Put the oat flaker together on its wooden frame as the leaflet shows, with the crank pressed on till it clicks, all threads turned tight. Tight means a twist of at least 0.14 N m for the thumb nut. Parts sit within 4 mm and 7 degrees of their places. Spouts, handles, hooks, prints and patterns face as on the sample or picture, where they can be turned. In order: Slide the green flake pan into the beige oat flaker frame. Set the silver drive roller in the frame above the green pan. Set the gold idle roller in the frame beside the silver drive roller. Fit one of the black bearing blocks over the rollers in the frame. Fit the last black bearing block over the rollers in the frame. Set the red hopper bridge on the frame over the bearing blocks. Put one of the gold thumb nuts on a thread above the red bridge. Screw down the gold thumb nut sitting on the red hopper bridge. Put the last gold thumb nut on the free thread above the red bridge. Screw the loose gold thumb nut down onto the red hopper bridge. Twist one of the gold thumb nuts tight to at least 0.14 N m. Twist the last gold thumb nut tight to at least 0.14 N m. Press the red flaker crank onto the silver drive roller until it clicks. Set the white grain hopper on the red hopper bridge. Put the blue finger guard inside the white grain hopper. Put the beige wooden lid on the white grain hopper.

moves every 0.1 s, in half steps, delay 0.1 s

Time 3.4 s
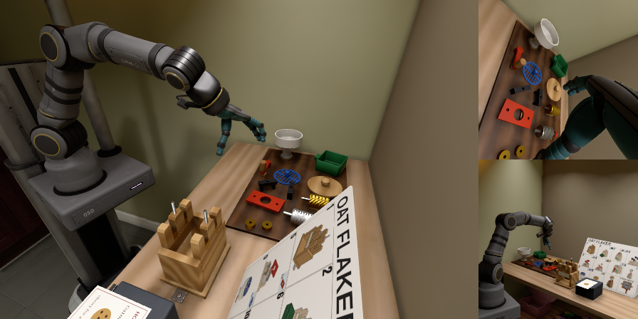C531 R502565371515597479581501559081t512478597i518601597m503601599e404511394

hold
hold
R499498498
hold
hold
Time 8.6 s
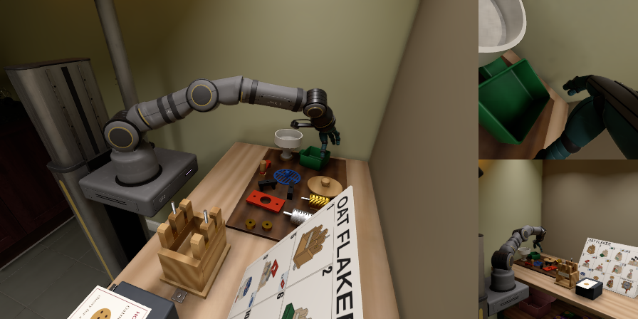C531 R577595420520597484563500578081t512478597i518601597m503601599e476544411

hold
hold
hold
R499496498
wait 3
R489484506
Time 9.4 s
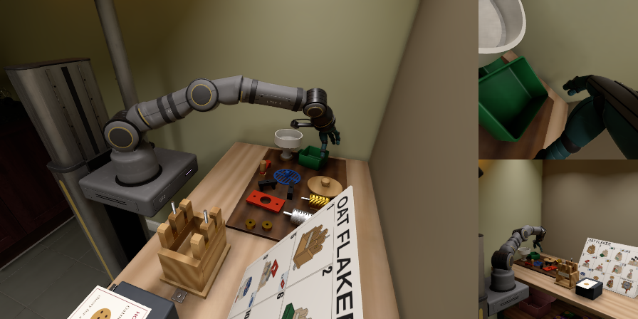C531 R577595420520597484563500578081t512478597i518601597m503601599e476543411

R478472514
R462470529
R448484538
R450502536
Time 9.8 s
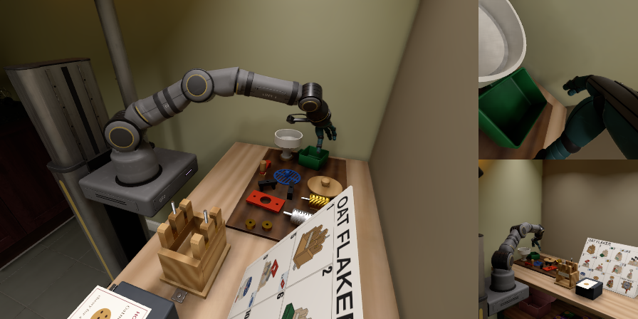C531 R573591424520597484563500578081t512478597i518601597m503601599e473537413

R459514529e471462525
R477522516501500502500
R489520506
R497514500
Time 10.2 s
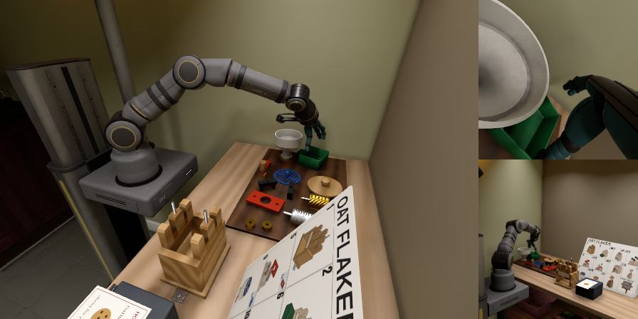C531 R567594429520597484563500578081t512478597i518601597m503601599e467529417

hold
hold
hold
R499512498t500502501i500495503m500496502
R499526498t500505503i500493504m500494503
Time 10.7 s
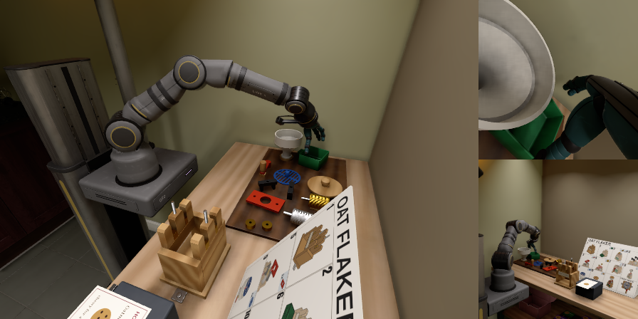C531 R566595429520597484563500578081t512478597i518601597m503601599e467529417

R499538498500502500500i500493504m500494503
R499538498i500494503m500495503
R499532498t500502501i500495503m500496503
R499524498t500502501i500496503m500496503
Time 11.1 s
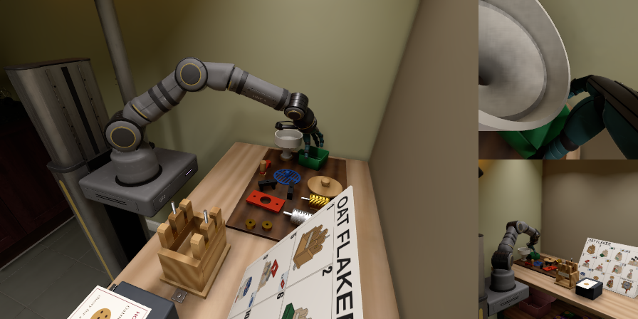C531 R566601429520597484563500577081t512482600i517593602m503595602e468531417

Rt500502501i500495502m500495502
Rt500504502i501500500m500494501
Rt501501500m500495500
Ri500501500m500494500
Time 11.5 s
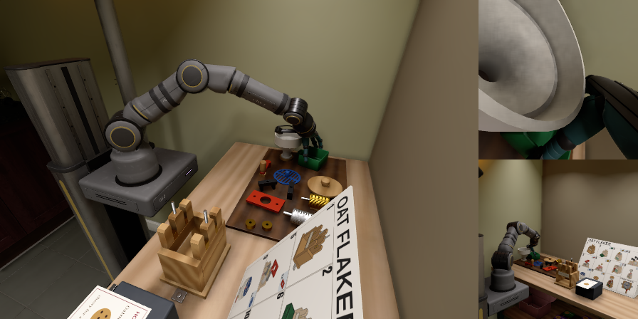C531 R566604429520597484563500577081t512484601i517590604m503589605e469532417

Rm500494500
Ri500498501m500499501
Rt500510504i500492503m500498501
R500498497t500520505i500486504m500495501
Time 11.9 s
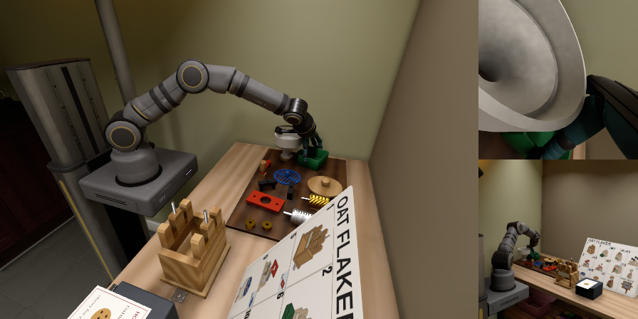C531 R566604429520597484563500577081t513484600i518592603m503585605e469532417

R502492496t500527505i500483504m500491500
R505482494
R511470491t500522503m500489500
R516460488i499483504
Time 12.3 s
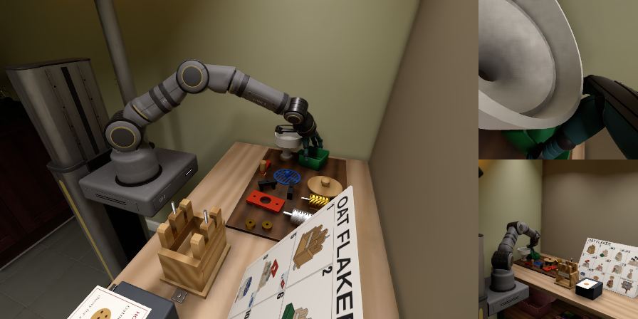C531 R567603428519597484563500577081t513489602i518590604m503586605e469532417

R511468489m500487500
hold
hold
hold
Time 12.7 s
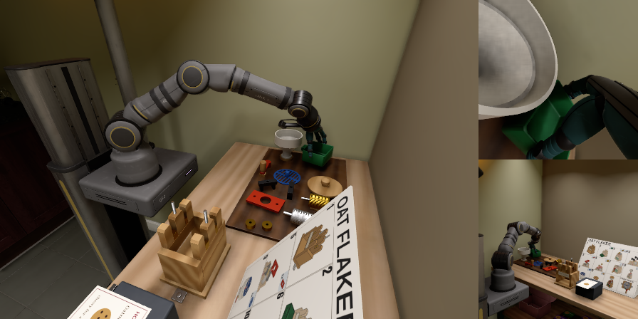C531 R569598427520597484563500577081t513490603i517591603m503587605e469532416

hold
R505478496t498519502i500482504
R509456493
R515430486t497519502i500480505
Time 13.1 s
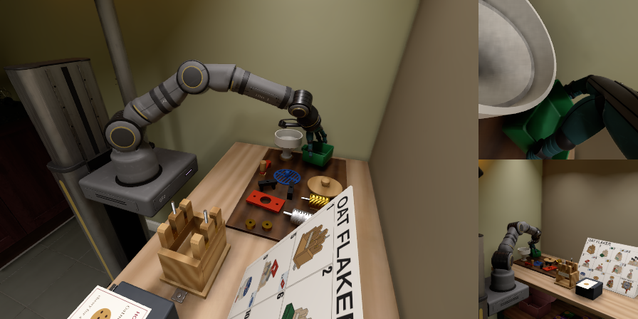C531 R569597427520597484563500577081t514489603i517591603m503588605e469532416

R517414482
R507400477500498500500
R488398471500496500500
R447412458500494500500
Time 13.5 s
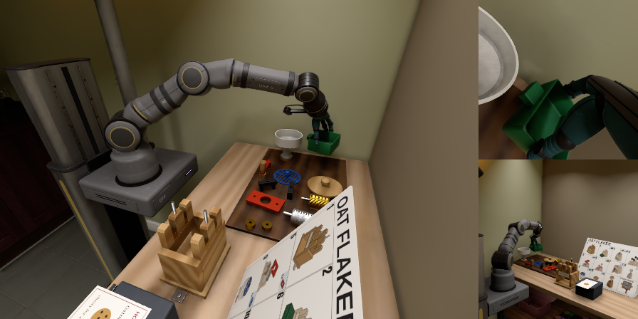C531 R572583424520597484563500578081t513490603i518592603m503588605e470533414

R406436447500492500500e418402492
R371462438500490500500
R353482434500488500500t497518502
R345496430500490503500
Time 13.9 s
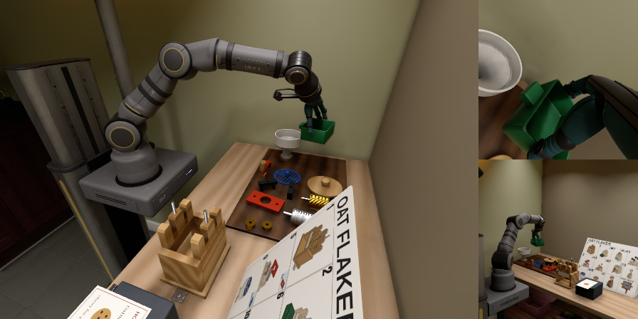C531 R559570416521597485560500580081t513490603i518592603m503588605e458518412

R344504429500490503500
R344510429500490503500
R345514428500488503500
R347520426498490504500
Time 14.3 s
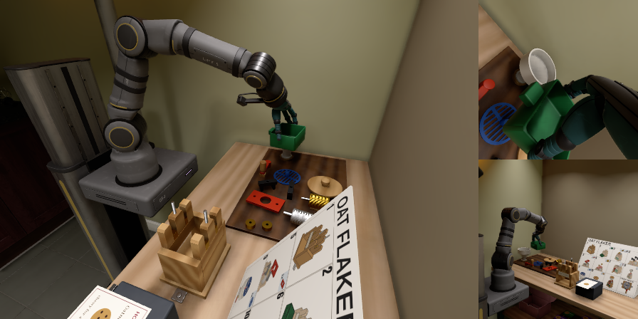C531 R532570404522597486555500584081t512490603i518592603m503588605e436505407

R348522425498490504500
R350526424500490503500t498517502i500478505m501485501
R349528422500490503500
R352532420500490503500
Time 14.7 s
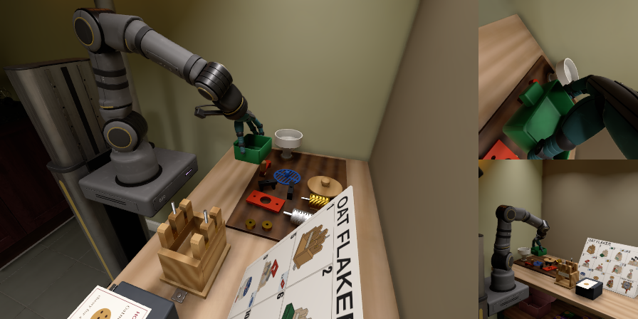C531 R505574391522597487549501587081t512490603i518592603m504588605e417502403

R354534419500490503500t498517502i499480504
R357538416500490503500e446508499
R360540414500490503500e465506497
R365544410498490504500
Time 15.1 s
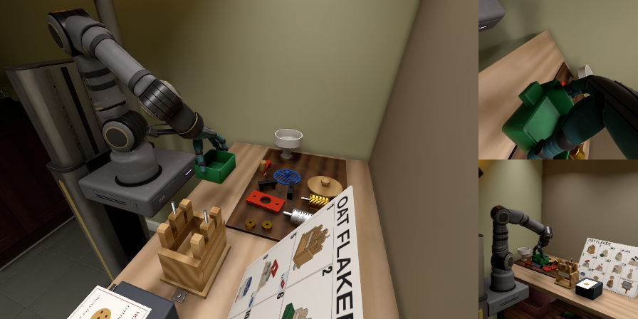C531 R479579377523597488544501590081t512489603i519590603m504588605e404503402

R372546407498492504500
R386548408498492504500t499516502m499484501
R406544414500492503500
R431538424
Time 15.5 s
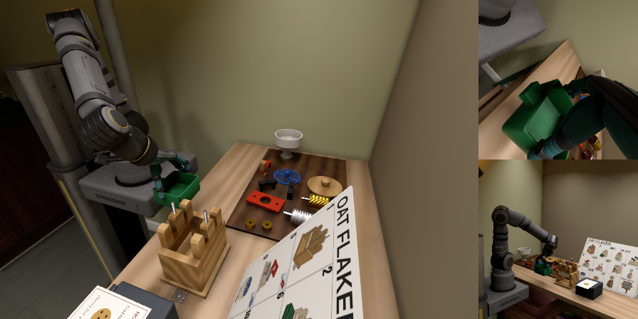C531 R457587361523597489539501592081t512489603i518590603m504588605e406502401

R453532435497496502500e604512458
R468530446497496502500e552514452
R480528452e508512445
R492528451e493514442
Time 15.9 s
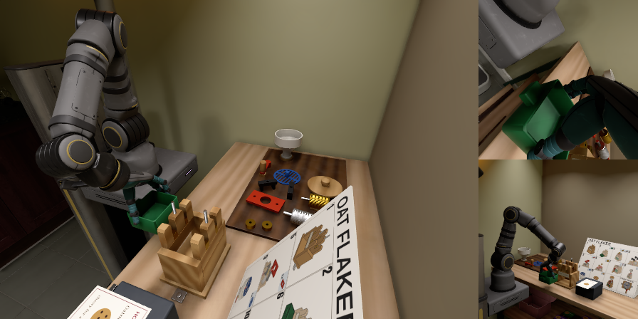C531 R446593350523597489536502593081t513489603i518590603m504588605e425503394

R505528448e495518441
R519526450e506520445
R530522457
R531514471
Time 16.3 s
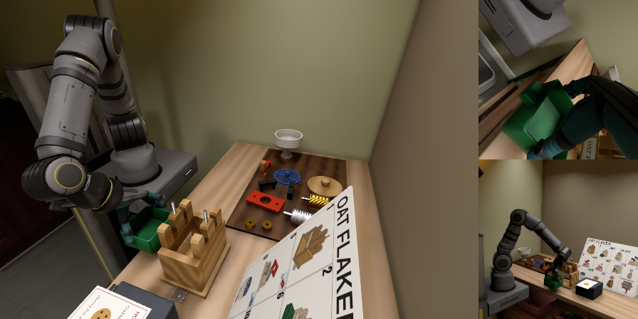C531 R446598341522597489535502594081t513489603i518590603m504588605e425506384

R526508485
R518502494
hold
Rt499515502i499480504
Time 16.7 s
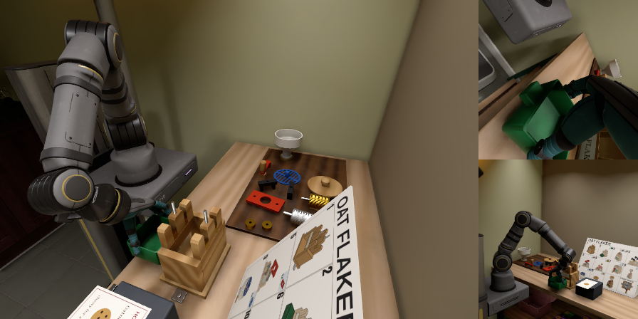C531 R451600337522597489535502593081t513489603i518590603m504588605e427508380

hold
hold
hold
R504500499498502501500
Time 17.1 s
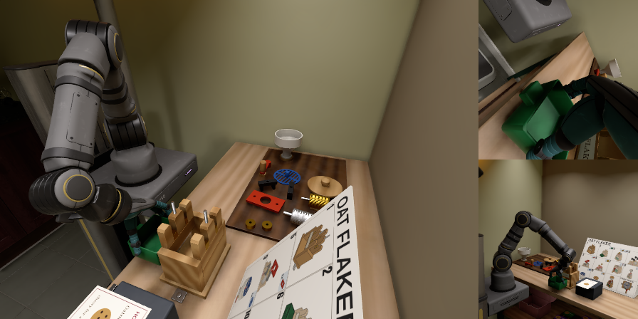C531 R451600337522597489536503593081t513489603i518590603m503587605e427508380

R510502497
R518504494
R527506489500500500500
R533504487
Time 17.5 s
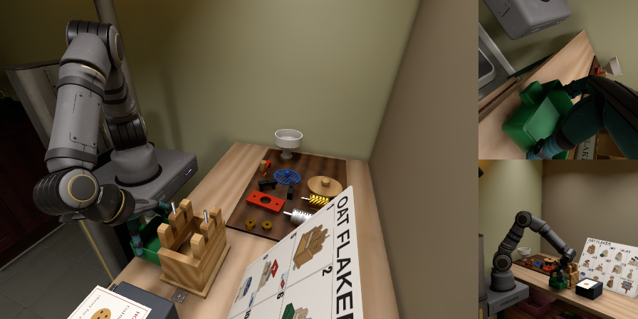C531 R453601336522597488536503593081t513489603i518590603m503587605e427509380

R537504486
R537502486
R533504487t492516502
R530506487
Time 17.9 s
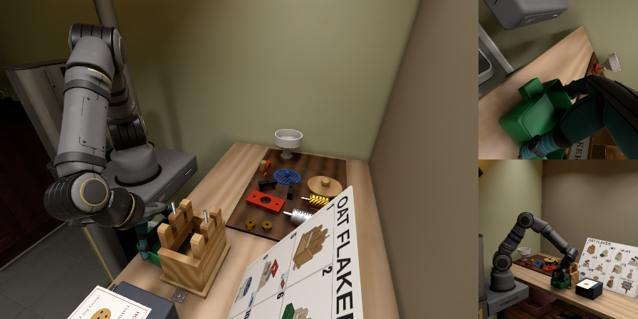C531 R458601335521597488537503593081t524488603i517589604m503585606e430510378

R524506489t481518502i501480504m501488500
Rt487523503i500484504m500491500
hold
hold
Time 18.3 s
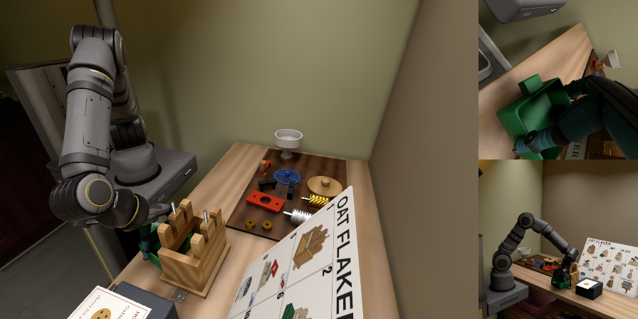C531 R460602334521597488538503592081t531490602i517591603m503585605e431511377

hold
R502500496
R493498501
R485496504
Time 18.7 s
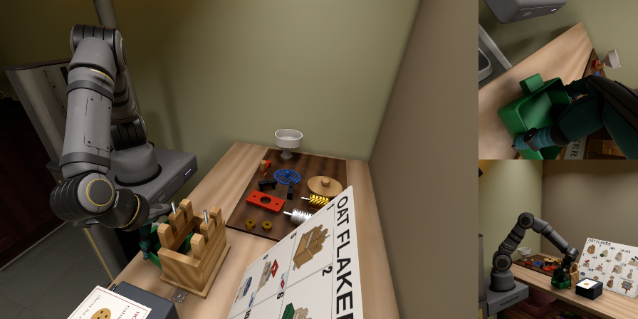C531 R460602334521597487538504592081t532491602i517592603m503585605e431511377

R481496507t486520503
R476496511
R471496512t496520503
R473498511t501520502i500481505m500487501
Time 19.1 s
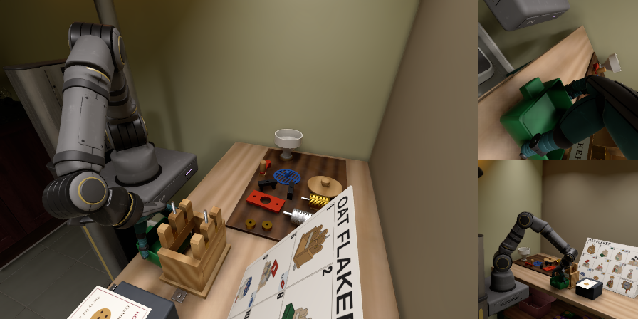C531 R456601335522597488537503593081t522491603i517592603m503587605e429510378

R479498509t503521502
R486498505
R494498502t501521502i499482504m500489500
hold
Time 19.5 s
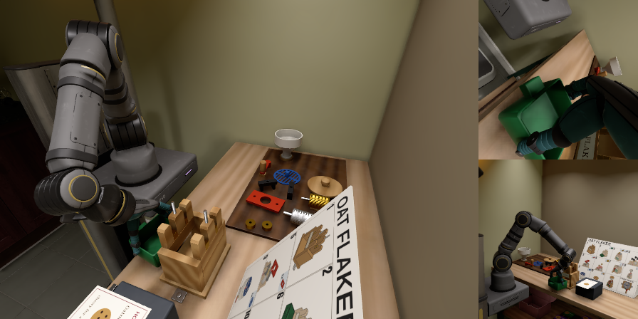C531 R453601337522597488536503593081t527490603i516592603m502586605e427509380

hold
hold
hold
hold
R503500500t498520502m500489500
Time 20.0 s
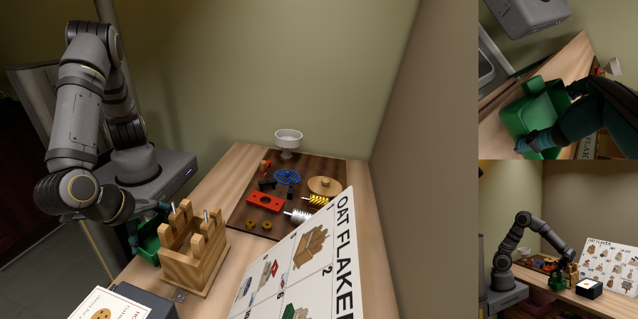C531 R453601337522597488536503593081t529491602i514591603m502586605e427508380

hold
hold
R500500500
R500500500
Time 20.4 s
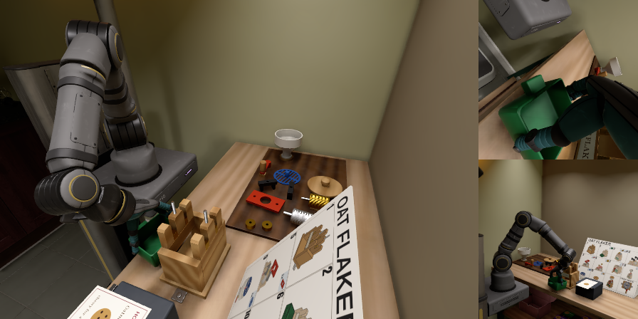C531 R453601337522597488536503593081t531491602i514591603m501586605e427508380

hold
R500498500t496515503i502486505m500491501
R500496500t496512502i502488504m500492501
Rt495510502m500493501
Rt494510502i502486504m501496500
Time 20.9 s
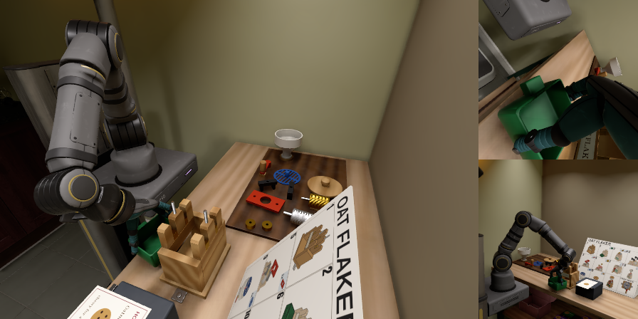C531 R453601337522597488536503593081t531490602i514594602m501585605e427508380

R500498500t493509502i502487504
Rt493509502m500497500
Rt494508502
Rt495508502i501488504
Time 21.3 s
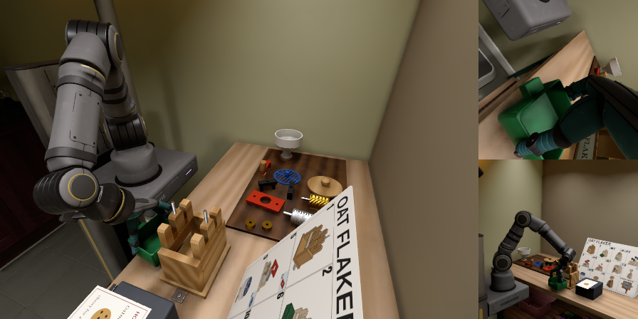C531 R453601337522597488536503593081t527489602i515594602m501585605e427508380

Rt495508502m500497500
hold
R497502500
R492506503i500489504
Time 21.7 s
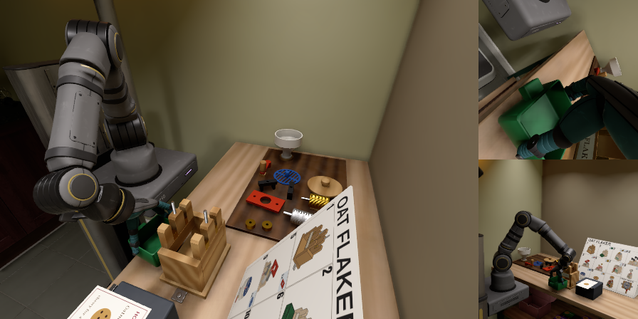C531 R453601337522597488536503593081t525488602i515593602m501585605e427508380

R488512504
R492516503
R496518501
R500520500
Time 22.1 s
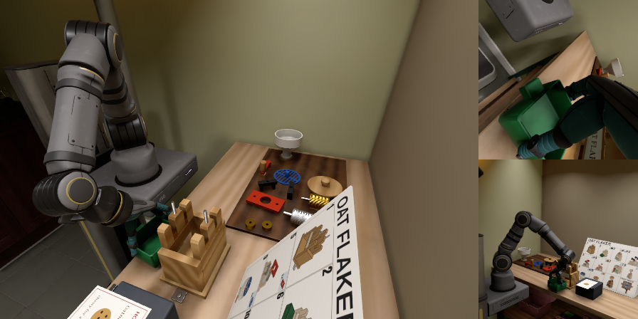C531 R451603338522597488536503593081t524488602i514593603m501585605e427508379

R500516500
hold
hold
hold
R502502499t499504501i500495502m500498500
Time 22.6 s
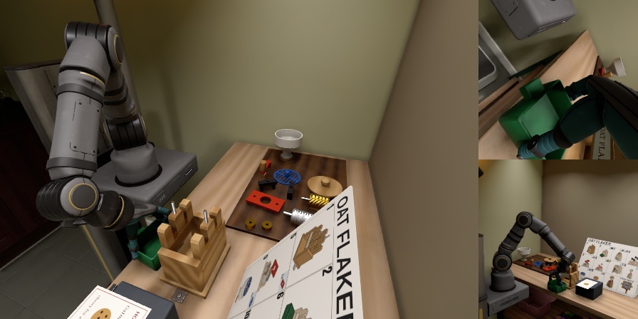C531 R451605338522597488536503593081t524488602i514593602m501585605e428509378

R502504499t501500500i501500500m500499500
Rt500499500i500501500m500501500
Rt500499500i500501499m500502500
R502500499t500499500i500502499m500503500
R502496499i500503498m500503500
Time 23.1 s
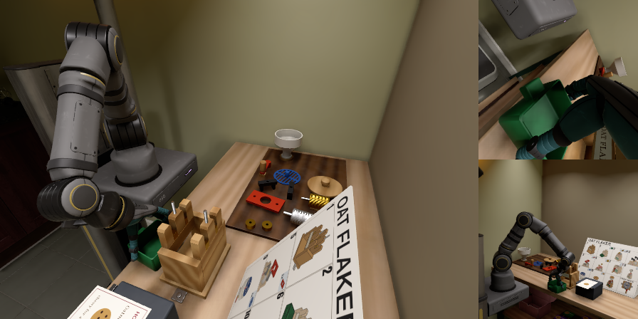C531 R451606337522597488536504593081t524485601i514595601m501587605e428509378

R500484500t496494497i501506496m501508497
R498470501502502499500t493491494i502510493m502513493
R491464505503506498500t492493495i503506495
R485466507503510498500t494497497i502501498
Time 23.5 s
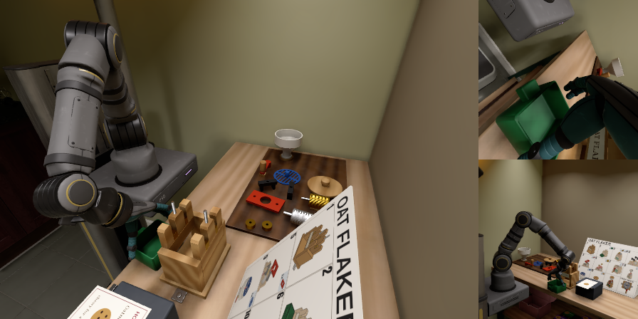C531 R451602338522597488537503593081t519478598i516603596m502598601e427509379

R483474508503512498500t496500500i501497502m501502499
R485482507503510498500
R491490505503506498500
Rt499501500
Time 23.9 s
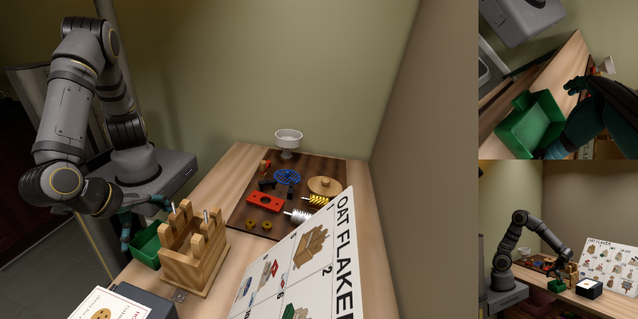C531 R448598339523597489543501590081t514477597i517601597m503602598e424507382

hold
R502500499i501500500
hold
R502502499500502500500t500502501i500497502m500496502
R502514499501504502500t500505503i500495504m500494504
R502526499503508500500i500495503
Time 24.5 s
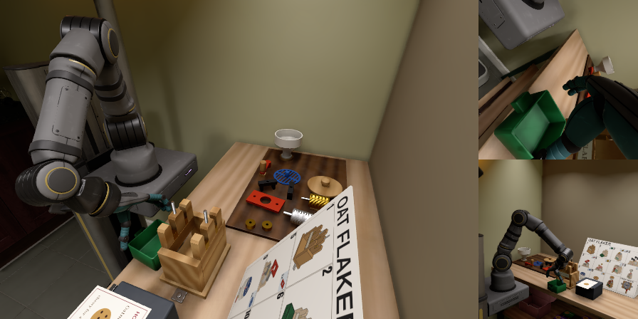C531 R448598339523597489543500590081t513478597i518600597m503601599e424507383

R502538499503508500500i500493504m500495503
R502540499503508500500t500502501i500492504m500494503
R503534500501504502500m500494503
R501524502t500502501i500494503m500495502
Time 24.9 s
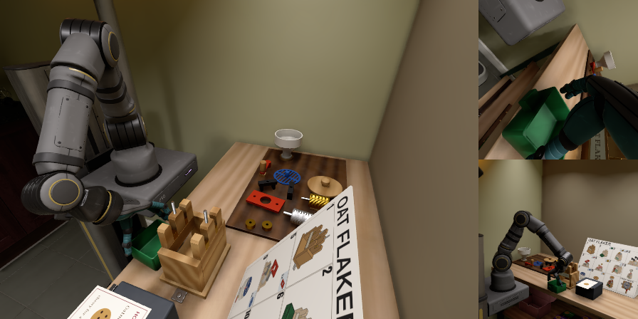C531 R448603339523597490547498588081t513483600i518592603m503593603e425508380

R500512500t500503502i500499501m500495501
Rt500499499m500495500
Rm500495500
Rm500495500
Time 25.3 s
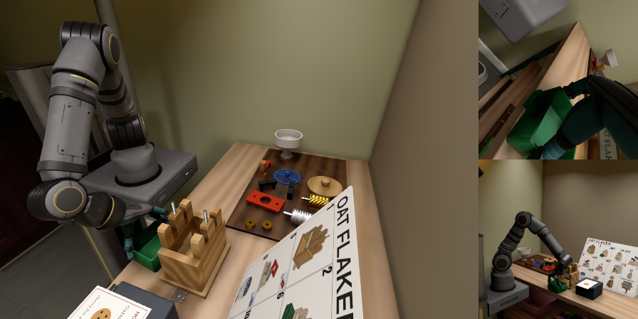C531 R448606339522597490548499588081t512483600i517591603m503587605e426509378

Rm500495500
Rm500495500
Rt500505502i500497501m500499500
R502500499t500514505i500491503m500497500
R502492499t500523506i500485504m500493500
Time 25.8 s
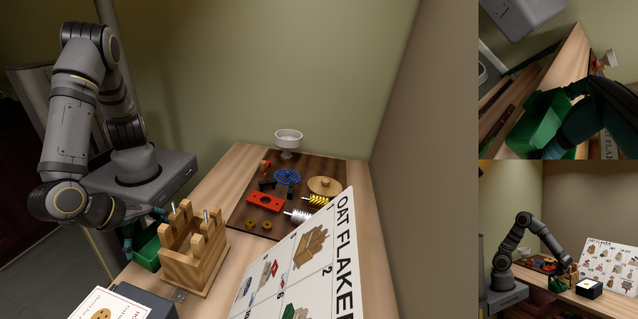C531 R448606339522597490548498588081t512482599i517589604m503582605e426509378

R502484499t500524505i500483504m500491500
R502470499m500490500
R500462500i500483504m500489500
R500468500
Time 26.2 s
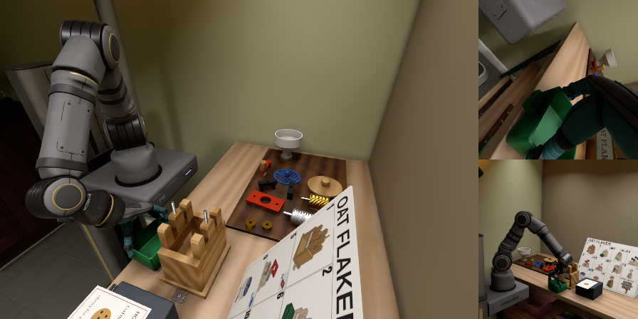C531 R448604339522597490548499588081t513486601i518588604m503583605e425508379

hold
hold
hold
R507502499501492502500
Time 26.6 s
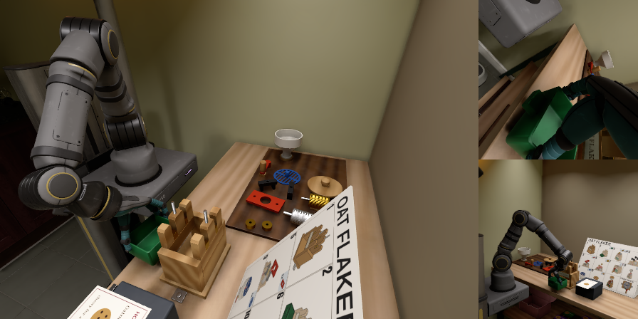C531 R448600339522597489548499588081t513486601i518588604m503583605e424507382

R513504500502482506500
R517506499503478508500
R516506498502482506500t499520504i499483504
R515506496501488504500
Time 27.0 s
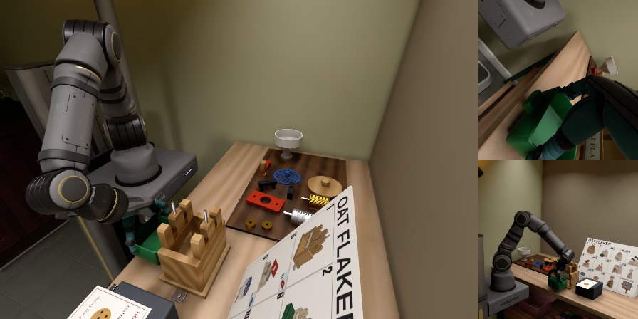C531 R450601339520598493539499592081t513486601i518588605m503583605e426508380

R516504495
hold
R508500497
hold
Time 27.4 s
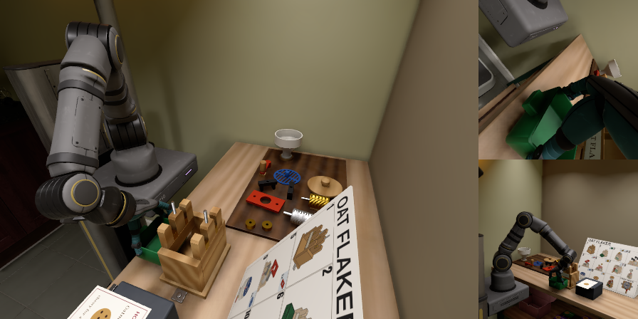C531 R452602339519598494536499593081t512485601i518588605m503583605e428509378

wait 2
R504500499
R509500498499502498500
R515500496
R518500494
